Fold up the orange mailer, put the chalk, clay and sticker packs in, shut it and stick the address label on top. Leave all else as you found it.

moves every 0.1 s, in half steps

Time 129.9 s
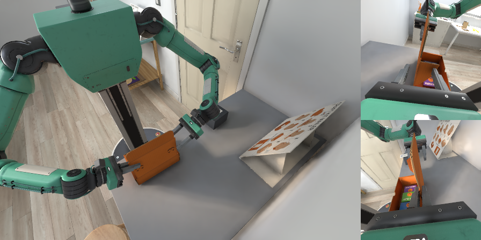C549 R449652328574543552557500418007e317625317 L483653350425543450444499583060e534631471

L474498459
L485498468
L493498485
hold
hold
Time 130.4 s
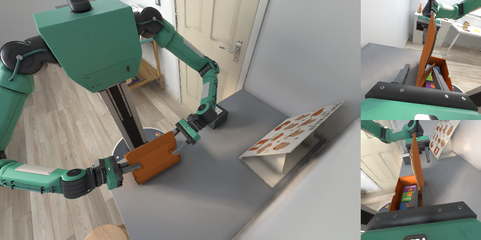C549 R449652328574543552557500418007e317625317 L480653344425543450444499583060e533634464

L498498504498500500460
L495498506500500500460
L495498508500498500460
L495498508500498500472
L495498508500500500500
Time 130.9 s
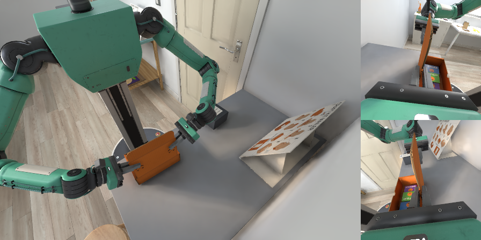C549 R449652328574542552557500418007e317625317 L479653346425543450445499583008e533634465

L500498502
hold
hold
R500498504496504498500 L502498500494498497500
R497498506491506493500 L504500504489498493500
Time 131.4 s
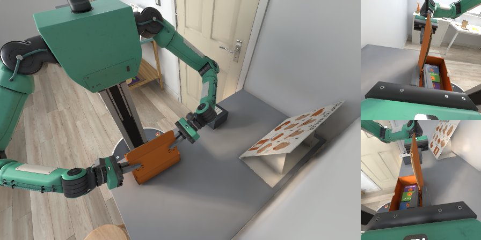C549 R449653328575543550556498417007e316625317 L479653346424542450446502584008e533634465

R491498515481506486500 L497500514481498488500
R484500523472504481500 L488502523473496483500
R477506530464502477500 L481508530466496479500
R475510536458502472500 L478512536458494474500
R474516538455502470500 L478518538454494472500
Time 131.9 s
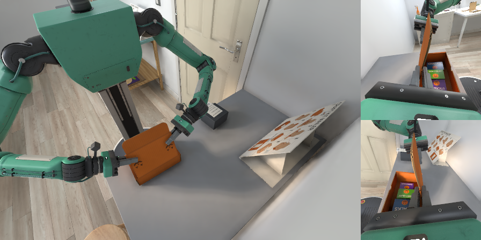C549 R444654335584540537551462423007e307625323 L475655353432540438450538578008e530635476

R473522536453502469500e456502540 L478522538452496471500
R475526532455502470500e460508542 L481526534454496472500
R477528528456502472500 L483528531456496474500
R482526524462502474500 L488526525462496478500
R484524519470502479500 L492524519470496481500e466514537
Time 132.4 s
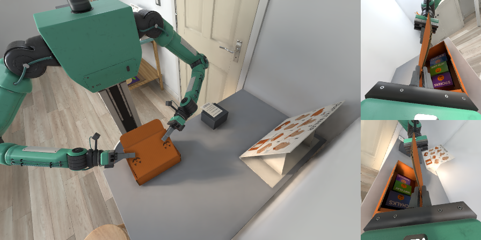C549 R439661343593528523536424446007e298628335 L469662361441528424466576555008e521639492

R489518511479502486500 L495518514477496488500e471512525
R491512505487502491500 L499512508485496493500
R494506501
R496502500498502498500
R496500500500502498500
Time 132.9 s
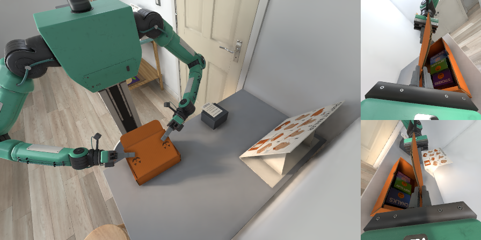C549 R438664345595525521532418453007e296632342 L468664362442525422471582548008e517641495

hold
hold
R500498502500500500500
hold
hold
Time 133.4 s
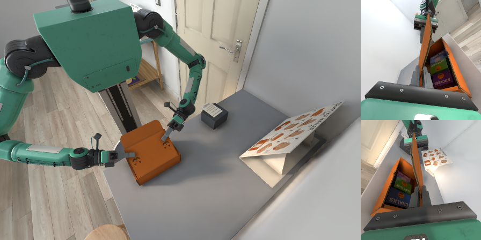C549 R439664345594525521532418454007e296632342 L468664362443525422471582548008e518640495

hold
R500498502500500500500
hold
hold
hold
R498498502500500500519
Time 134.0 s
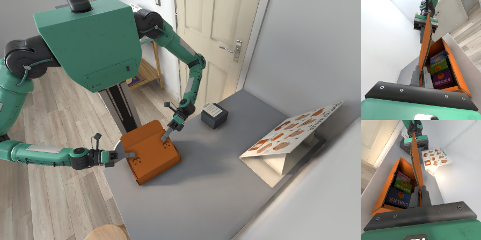C549 R439664345594526522533418454007e296632341 L469664362443525422471582548008e518640495

hold
R500498502
hold
hold
R476492496500502496500
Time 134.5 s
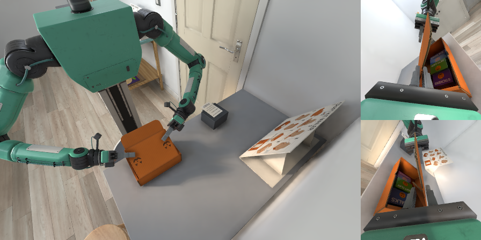C549 R438663344594525522533418454026e296632341 L469664362444525421470583548007e517640496

R441484488
R418474476501500506500
R415462462502494518500
R440454452505486531500e469384423
R471450449508482543500e504412416
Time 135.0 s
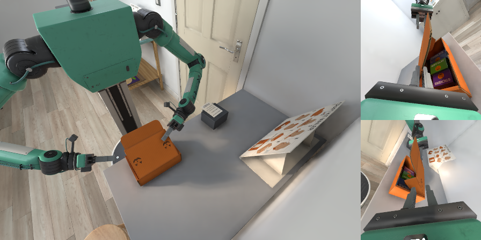C549 R420654335587539528548426454026e283612337 L469664362444525421470583548007e518640496

R491450449505478551500e531452423
R500454460497474552500e553488431
R506460482486470547500
R518478524469464531500
R531494557458458516500
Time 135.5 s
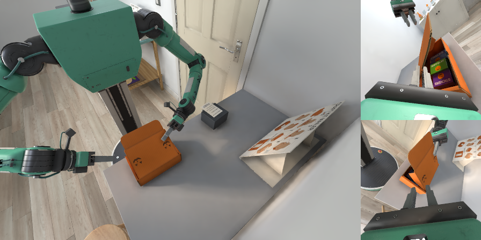C549 R422646331555574538583447482026e297609320 L469664362444525421470582548007e518640496

R537502574453454510500
R539506580453454506500
R542506582453454504500
R550502585453456504500
R564498586460468502500
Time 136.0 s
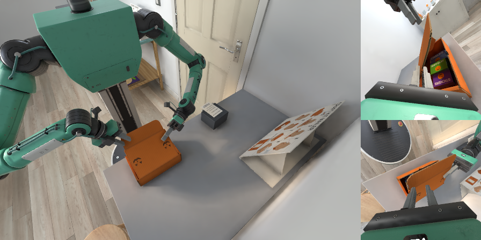C549 R434647352539590521581456539026e326624312 L469664362444525421470582548007e518640496

R576498588466480501500
R582496586470486497500
R579494580476490498500
R564494566482494498500
R546496547488496497500
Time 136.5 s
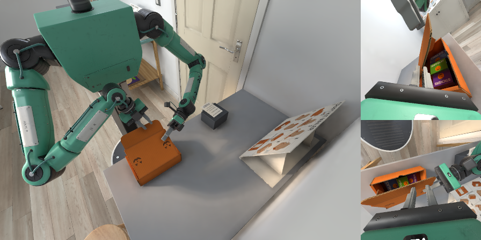C549 R455646372539592503575466557026e368635315 L469664362443525421470582548007e517640496

R520496522494498497500
R501498506
hold
hold
hold
hold
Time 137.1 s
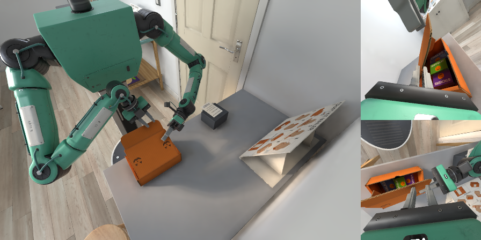C549 R456646374539592502575467558026e373636317 L469664362443525421470582548007e517640496

hold
hold
R498500500500500500474
hold
hold
hold
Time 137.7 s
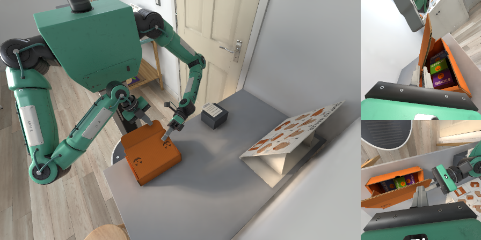C549 R456646374539592502575467558000e372636317 L469664362443525421470582548007e517640496

R496502504
R491514509e490502499
R486524517
R484530519
R486534517
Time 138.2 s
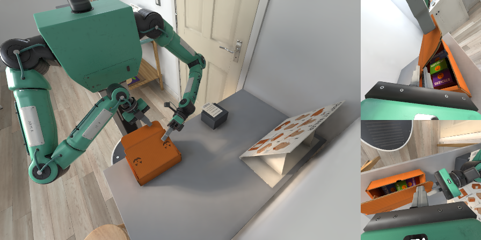C549 R454651376540592502575467558000e370638318 L469664362443525421470583548007e517640496

R489538511
R491540507
R496538502
R500534496
R503528492
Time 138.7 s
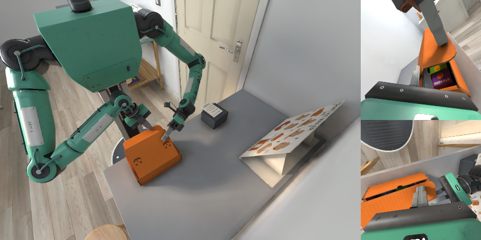C549 R454661377540592502574466558000e364640320 L469665363444525421471583548008e517640496

R505526488
R507524485 L498496500498500502500
R507522485 L496496502496500502500
R507520485e493494493 L494498503494500501500
R505516486e495494493 L493502505494500499500
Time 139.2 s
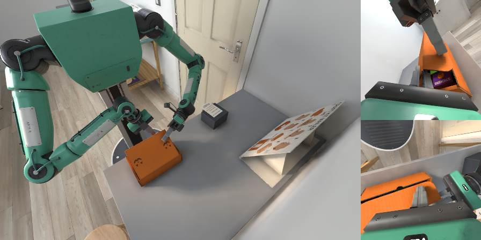C549 R456666374539592503574466558000e362640320 L469665362445524420471585545007e516641496

R505516488e494498497 L493504507490500497500
R503520492e492502501 L491508509486500495500
R500522498e492504503 L491512509485502493500
R498524500 L489514511483502492500
R496524500 L489516509481502492500
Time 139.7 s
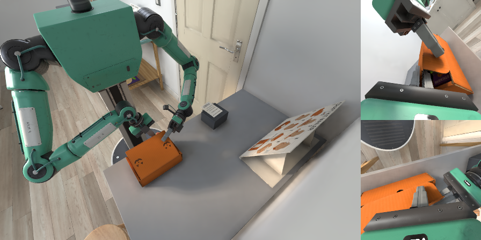C549 R456672374539592503575467558000e360641320 L468668364447517417479592533008e507645500

R494514501 L491514509485502493500
R488484501 L491514507490502495500
R482454494
R482438482
R479440464
